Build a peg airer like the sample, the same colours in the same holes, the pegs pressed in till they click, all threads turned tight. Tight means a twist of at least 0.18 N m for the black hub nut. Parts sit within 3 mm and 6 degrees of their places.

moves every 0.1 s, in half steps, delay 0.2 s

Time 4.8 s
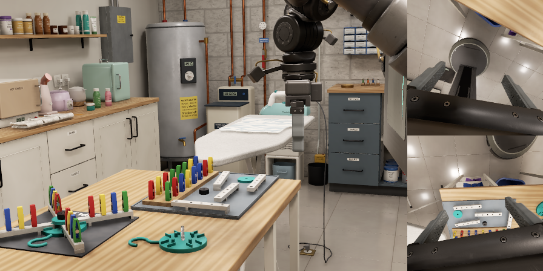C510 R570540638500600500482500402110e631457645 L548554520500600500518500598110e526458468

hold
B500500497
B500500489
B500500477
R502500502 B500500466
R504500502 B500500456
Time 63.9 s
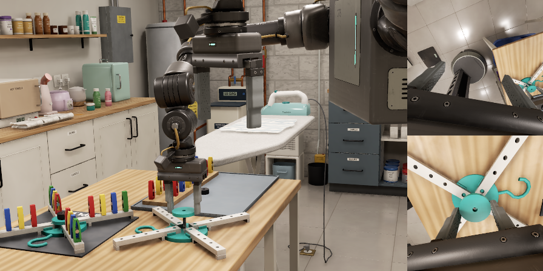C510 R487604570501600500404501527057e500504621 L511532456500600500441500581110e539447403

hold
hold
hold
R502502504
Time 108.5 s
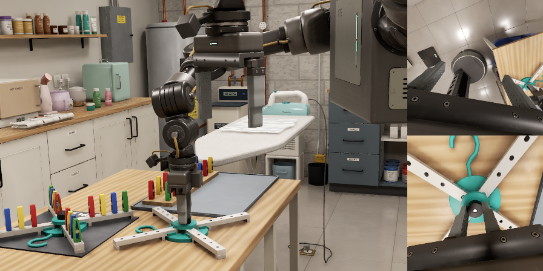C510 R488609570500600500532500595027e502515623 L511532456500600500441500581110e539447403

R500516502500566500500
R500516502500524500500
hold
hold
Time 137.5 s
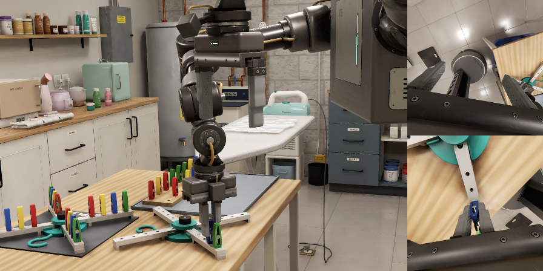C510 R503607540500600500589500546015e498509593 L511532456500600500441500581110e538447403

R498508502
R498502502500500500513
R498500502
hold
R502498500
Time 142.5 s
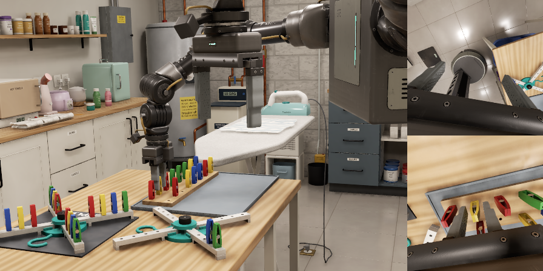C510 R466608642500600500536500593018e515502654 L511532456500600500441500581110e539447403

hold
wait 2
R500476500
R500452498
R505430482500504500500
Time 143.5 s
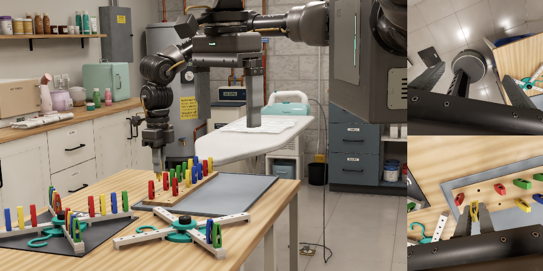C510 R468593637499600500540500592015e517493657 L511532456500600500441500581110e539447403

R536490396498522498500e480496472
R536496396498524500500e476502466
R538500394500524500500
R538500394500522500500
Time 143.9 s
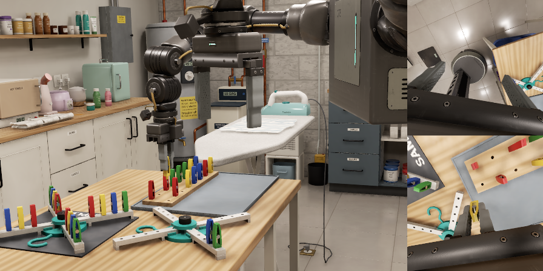C510 R476588612500600500556500583015e513490652 L511532456500600500441500581110e539447403

R538502394500522498500
R538502394498524498500
R536502394498524500500
R536504396500522500500
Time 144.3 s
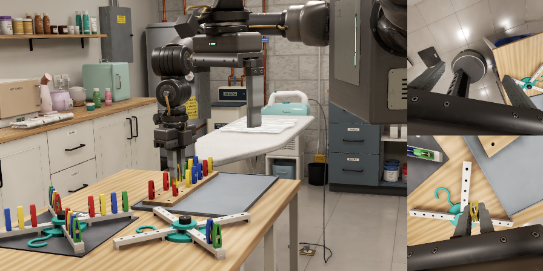C510 R483588593500600500568500573015e508491643 L511532456500600500441500581110e539447403

R538504396500522500500e468508415
R538508396500522500500
R538512396500522500500
R536522396498524500500e479516398
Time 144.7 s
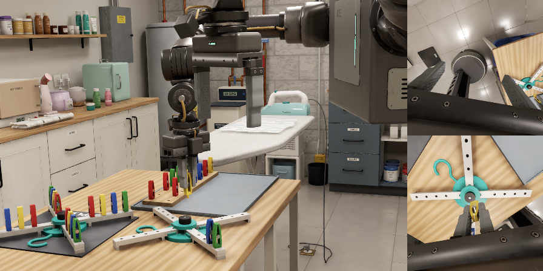C510 R492589568500600500580500560015e500495622 L511532456500600500441500581110e538447403

R533532406498522500500e485510399
R523544435500514500500
R513550465500506500500
R505534486
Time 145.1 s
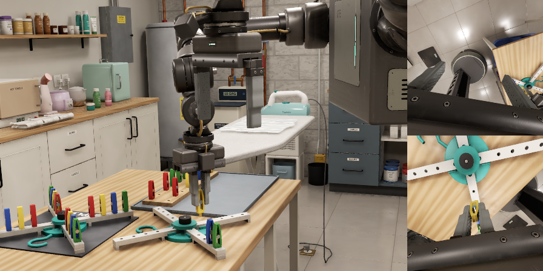C510 R499596549500600501588500547015e497499603 L511532456500600500441500581110e539448403

R502514498
hold
hold
R502510500
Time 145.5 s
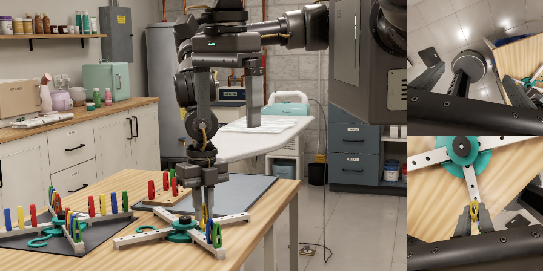C510 R499601547500600500588500547015e497503600 L511532457500600500441500581110e539448403

R502524500500502500500
R502530500
R500530502
R500528502
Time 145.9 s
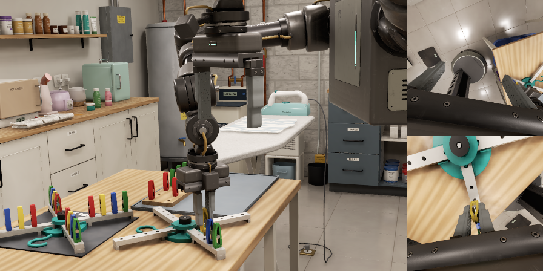C510 R500605547500600500589500546015e497506600 L511532456500600500441500581110e539448403

R502528502
R500528502
hold
hold
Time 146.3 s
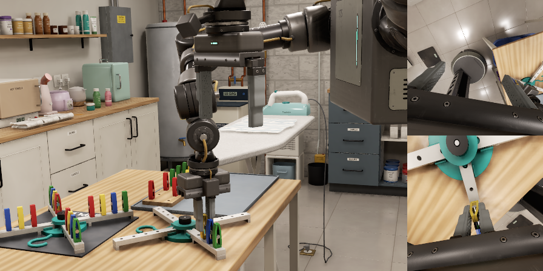C510 R500608547499600500589501546015e497509600 L512532456500600500441500581110e539448403

hold
R500508502
R500502502500500498513
R500500502
hold
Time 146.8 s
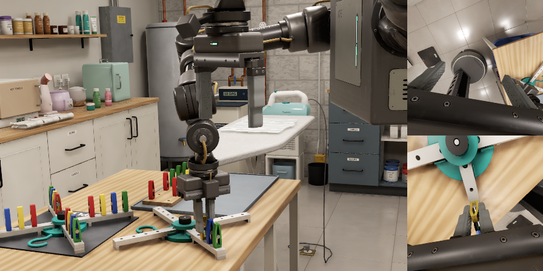C510 R500608547499600500589501546015e497509600 L511532456500600500441500581110e539448403

hold
R502492500
R500472500
R498448504
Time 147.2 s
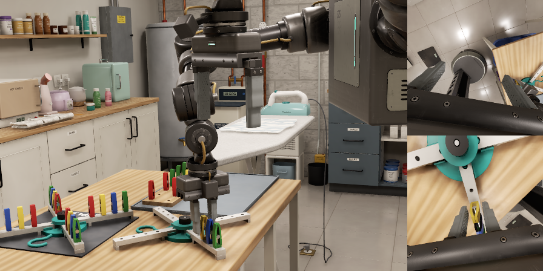C510 R500608547500600500589500546028e497509600 L511532456500600500441500581110e539448403

R490432521500494500500e496440526
R481430545500490500503
R471448570500484500500
R462470587500478500500
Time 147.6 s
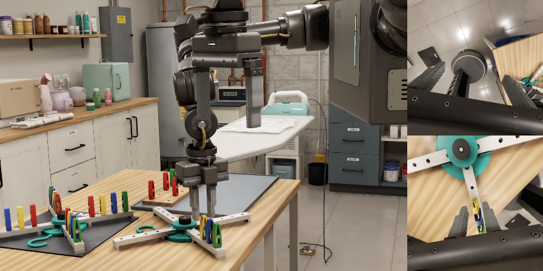C510 R498596550500600500587500548028e497497606 L511532456500600500441500581110e538447403

R457486597500476500500
R455494599500474500500
R457498597500474500500e523484576
R455498597500476500500e523480566
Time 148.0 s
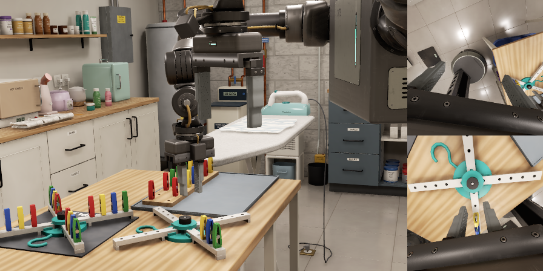C510 R490590569500600500579500562031e500492624 L511532456500600500441500581110e538447403

R457500599500476500500
R457500597500476500500
R457502599502476500500
R455502599502474500500
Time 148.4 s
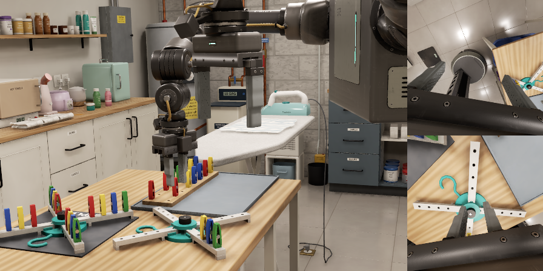C510 R480590589500600500566500575031e505489638 L511532456500600500441500581110e538447403

R455504597500474500500
R455506595500476502500
R457508595500476502500
R459514593502476500500
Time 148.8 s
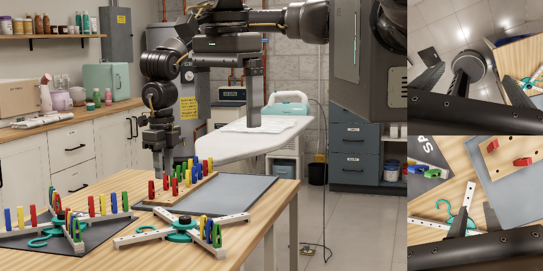C510 R471591610501600500551500586031e510489646 L511532456500600500441500581110e538447403

R464522576502482500500e503526508
R474528556500488502500e504528506
R488520531
hold
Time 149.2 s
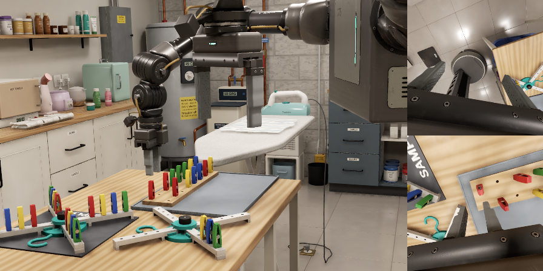C510 R463595628501600500538500592031e511493649 L511532456500600500441500581110e539447403

hold
hold
hold
hold
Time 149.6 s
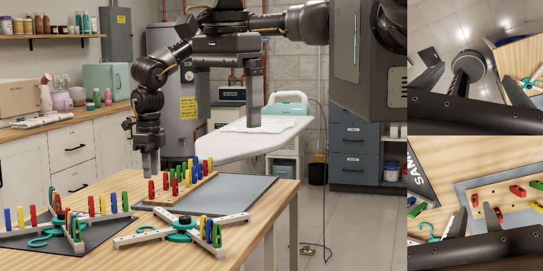C510 R462596631500600500537500593031e511493649 L511532456500600500441500581110e538447403

R500512500
R500524500
R500530500
R500530500
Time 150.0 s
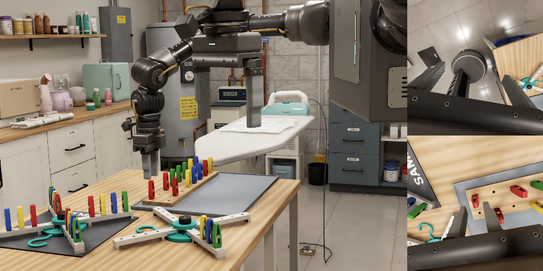C510 R462598631500600500537500593031e511494649 L511532456500600500441500581110e538447403

R500532500
R500530500500498500500
R500526500
R500518500
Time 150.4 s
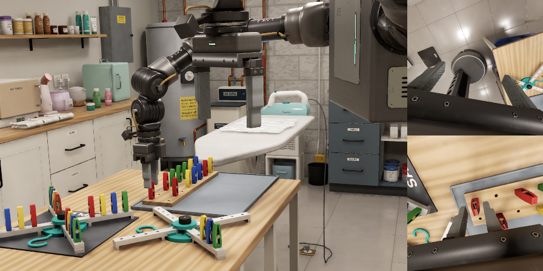C510 R461605631500600500536500593031e510500646 L511532456500600500441500581110e538447403

R502512500
R500504500
hold
R500498500500500500469
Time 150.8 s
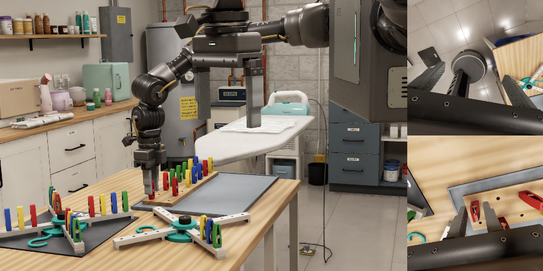C510 R461608631500600500536500593031e510502646 L511532456500600500441500581110e538447403

hold
hold
hold
hold
hold
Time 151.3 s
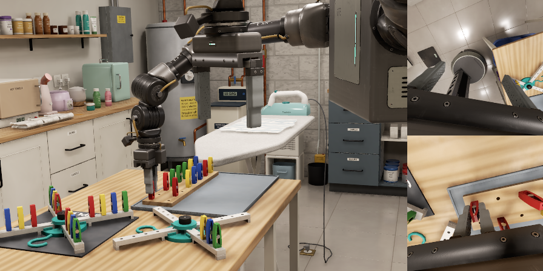C510 R461608631500600500536500593015e510502646 L511532456500600500441500581110e538447403

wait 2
R500476500
R502454494500502500500
R514448469500508500500
R529456438500514500500
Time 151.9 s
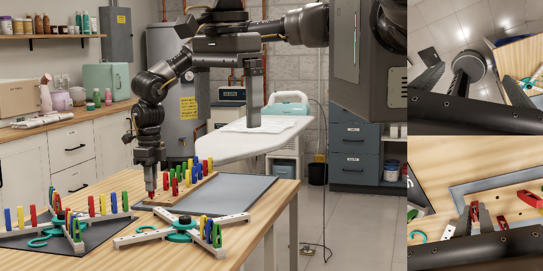C510 R461603630500600500537500593015e510498647 L511532456500600500441500581110e538447403

R538468415500520498500
R543480403500526498500
R545490399500528498500e484496473
R546494397500528500500
